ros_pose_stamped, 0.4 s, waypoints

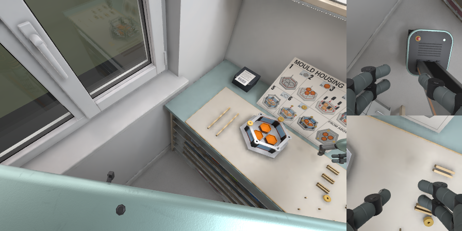R 438 -624 121, 0 0 -100, -24 -97 0, 37, tips 0 -28 145, 12 27 146, -12 27 147. L 131 239 107, 0 0 -100, 0 -100 0, 38, tips 0 28 146, 12 -27 147, -12 -27 147. Base. Camera 119 8 826, 51 8 -86, 15 -99 0
right_pose: {position: {x: 0.4378, y: -0.6236, z: 0.1214}, orientation: {x: -0.992, y: 0.123, z: -0.001, w: 0.000}}
right_gripper: {position: 0.0371}
right_thumb: {thumb_x: 0.0000, thumb_y: -0.0276, thumb_z: 0.1451}
right_index: {index_x: 0.0115, index_y: 0.0268, index_z: 0.1463}
right_middle: {middle_x: -0.0115, middle_y: 0.0265, middle_z: 0.1465}
left_pose: {position: {x: 0.1312, y: 0.2394, z: 0.1068}, orientation: {x: -1.000, y: 0.000, z: 0.001, w: 0.001}}
left_gripper: {position: 0.0383}
left_thumb: {thumb_x: 0.0000, thumb_y: 0.0284, thumb_z: 0.1457}
left_index: {index_x: 0.0115, index_y: -0.0270, index_z: 0.1466}
left_middle: {middle_x: -0.0115, middle_y: -0.0270, middle_z: 0.1466}
base: {forward: 0.0000, left: 0.0000, turn_left: 0.000}

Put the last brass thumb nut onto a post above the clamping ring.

right_pose: {position: {x: 0.3983, y: -0.6301, z: 0.1056}, orientation: {x: -0.973, y: -0.233, z: 0.000, w: 0.001}}
right_gripper: {position: 0.0377}
right_thumb: {thumb_x: 0.0000, thumb_y: -0.0277, thumb_z: 0.1451}
right_index: {index_x: 0.0115, index_y: 0.0274, index_z: 0.1463}
right_middle: {middle_x: -0.0115, middle_y: 0.0266, middle_z: 0.1465}
left_pose: {position: {x: 0.1311, y: 0.2394, z: 0.1068}, orientation: {x: -1.000, y: 0.000, z: 0.000, w: 0.001}}
left_thumb: {thumb_x: 0.0000, thumb_y: 0.0282, thumb_z: 0.1456}
left_index: {index_x: 0.0115, index_y: -0.0268, index_z: 0.1470}
left_middle: {middle_x: -0.0115, middle_y: -0.0268, middle_z: 0.1470}
